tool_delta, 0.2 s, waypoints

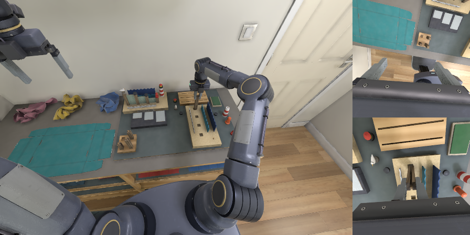R 134 592 623, 0 100 2, 99 0 10, 19. L -399 248 354, 0 100 0, 97 0 22, 110. Base. Head -13 52. Camera 745, 0 79 61, 100 0 0

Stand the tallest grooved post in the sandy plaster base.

R500498500500500500481 L500499500500500500500 B500500500 E495500
